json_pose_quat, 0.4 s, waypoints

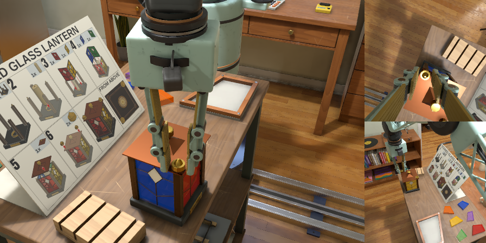R 948 308 1037, 0 0 -100, 25 -97 0, 33. Camera 1380 516 1472, -73 -34 -60, -41 91 -1
{"arm": {"position": [0.948, 0.308, 1.037], "rotation": [0.002, -0.992, -0.126, 0.002], "gripper": 0.033}}

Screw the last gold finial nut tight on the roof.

{"arm": {"rotation": [0.001, -0.976, -0.216, 0.002], "gripper": 0.017}}
